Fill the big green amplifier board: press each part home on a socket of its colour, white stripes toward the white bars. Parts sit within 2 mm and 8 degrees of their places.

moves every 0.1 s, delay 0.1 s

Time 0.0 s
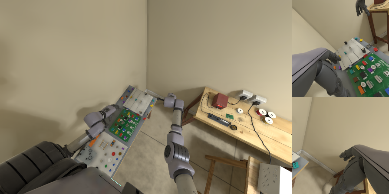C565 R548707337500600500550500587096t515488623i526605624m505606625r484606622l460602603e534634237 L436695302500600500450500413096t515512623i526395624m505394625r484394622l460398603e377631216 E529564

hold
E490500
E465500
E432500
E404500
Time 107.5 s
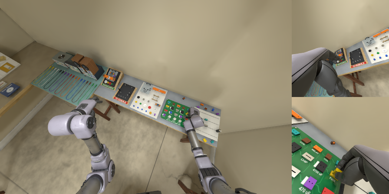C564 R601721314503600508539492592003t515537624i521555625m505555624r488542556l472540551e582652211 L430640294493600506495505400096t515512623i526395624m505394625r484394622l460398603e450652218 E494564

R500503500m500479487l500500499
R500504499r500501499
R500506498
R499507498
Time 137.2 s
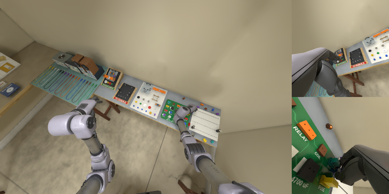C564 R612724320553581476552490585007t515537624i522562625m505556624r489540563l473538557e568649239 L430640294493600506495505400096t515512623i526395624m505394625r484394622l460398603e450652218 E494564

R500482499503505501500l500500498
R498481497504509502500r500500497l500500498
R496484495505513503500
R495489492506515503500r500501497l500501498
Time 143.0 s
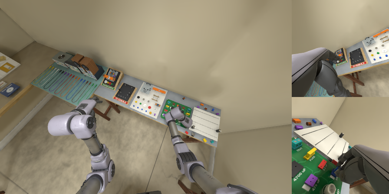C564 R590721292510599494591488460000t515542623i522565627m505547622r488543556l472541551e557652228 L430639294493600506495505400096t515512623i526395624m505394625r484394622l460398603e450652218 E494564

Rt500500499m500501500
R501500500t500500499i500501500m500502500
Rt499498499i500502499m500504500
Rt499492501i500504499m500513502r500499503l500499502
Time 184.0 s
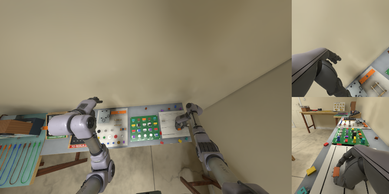C564 R569722281502585448400507507013t514526624i522564625m505543567r489540560l473538554e578648234 L423640293493600506495505400096t515512623i526395624m505394625r484394622l460398603e444653217 E494564

R492490497516500502500t502511498i499489497m500500497r500501498l500501498
R489493497517500502500t502512497i499488496m500501498r500501498l500501498
R488496498517500502500t503514497i499487496m500501498
R487497498518500502500t503512497i499488496r500501499l500501499
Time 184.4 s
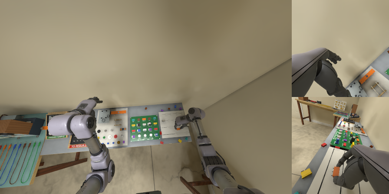C564 R565719280500594467400503508013t515526624i522564625m505544564r488542557l473539552e582650222 L423640293493600506495505400096t515512623i526395624m505394625r484394622l460398603e443653217 E494564

R487497498518500502500t502511498i499490497m500501499
R486498498517500501500t502512497i499488496l500501499
R485499498518500501500t502511498i499489497
R485500497518500502500t502507498i499493498
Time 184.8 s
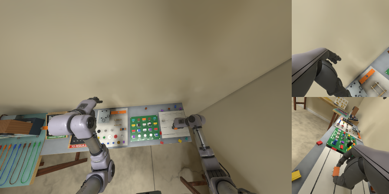C564 R559718281498600494400499508013t515526625i522564625m505545563r488543556l472540551e583650208 L423640293493600506495505400096t515512623i526395624m505394625r484394622l460398603e443653217 E494564

R485500497518500502500m500499501r500500501l500500501
R485500498517500502500m500499502
R485501499518500502500
R485501498518500501500l500499501
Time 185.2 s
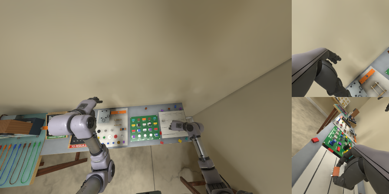C564 R552717281496598520400494507013t516526624i522564626m505544564r488543557l472540551e581650195 L423640293493600506495505400096t515512623i526395624m505394625r484394622l460398603e444653217 E494564

R485501497518500501500t502508499i499492498
R486502498517500502500i499493498r500499501
R487503498517500502500
R487503498518500501500
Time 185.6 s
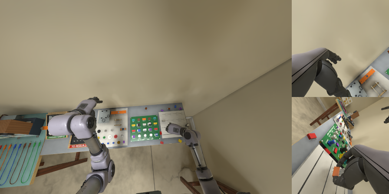C564 R545718281493587549401490504013t516526625i522564626m505544565r488542557l472539552e574648183 L423640293493600506495505400096t515512623i526395624m505394625r484394622l460398603e444653217 E494564

R487503498518500501500
R488504499518500502500
R490505499518499502500
R493506499516499501500
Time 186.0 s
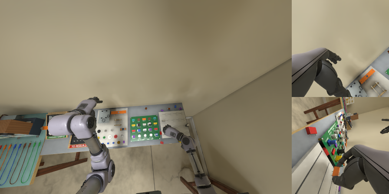C564 R540718281491573568401487502013t516526625i522564626m505544565r488542558l472539552e572647179 L423640293493600506495505400096t515512623i526395624m505394625r484394622l460398603e444653217 E494564

R495507499513500501500
R497510499508500501500
R500511500504500500500
hold
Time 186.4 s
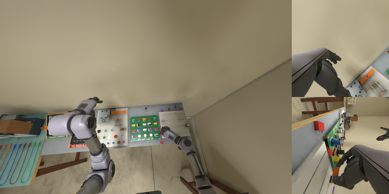C564 R537721281490558581401485499013t516526625i522564626m505544565r488542558l472539552e573647179 L423640293493600506495505400096t515512623i526395624m505394625r484394622l460398603e444653217 E494564

R500502500500499500500
hold
hold
R500502498503500501500
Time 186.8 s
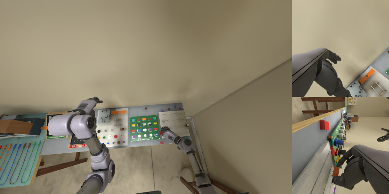C564 R538723281490557581401485498013t516526625i522564626m505544565r488542558l472539552e573647180 L423640293493600506495505400096t515512623i526395624m505394625r484394622l460398603e444653217 E494564

R500504497507500501500
R501504498
R500504500
R500504500
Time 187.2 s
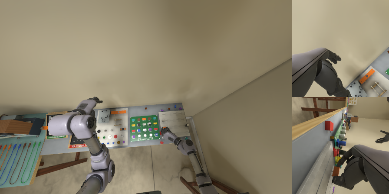C564 R538724280490552585401485497013t516526625i522564626m505544565r488542558l472539552e575647181 L423640293493600506495505400096t515512623i526395624m505394625r484394622l460398603e444653217 E494564

R500504500
R500503500
hold
hold
